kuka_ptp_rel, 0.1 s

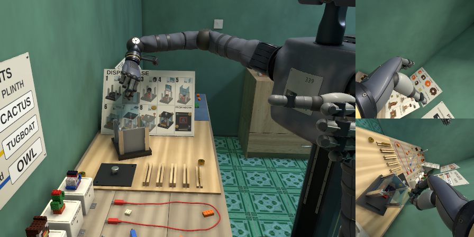R joints 114 78 -119 76 144 -69 -110, 535 -459 228, 42 9 -90, 3 99 11, 0, tips 15 38 124, 24 51 126, 6 52 125, -10 43 56, -22 41 51. L joints 25 19 16 140 0 -65 95, 516 363 481, 95 -28 14, -25 -95 -22, 96, tips 15 12 123, 21 -106 124, 4 -106 125, -13 -107 122, -28 -104 102. Torso joints 692. Base. Camera 792 610 608, -37 -84 -40, -92 40 3

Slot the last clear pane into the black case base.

R: PTP_REL {A1 -0.39, A2 -0.02, A3 0.02, A4 -0.04, A5 0.14, A6 0.23, A7 -0.31}
